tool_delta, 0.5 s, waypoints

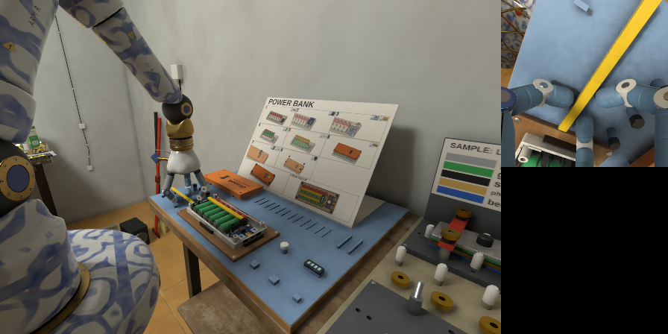R -179 312 613, 1 100 0, 75 -1 66, 25, tips 0 -20 133, 18 10 132, -18 10 133. Base. Camera 1184, 0 33 94, 100 1 0

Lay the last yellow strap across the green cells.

R500500500500500500487t500504500i493496500m506497500 B500500500
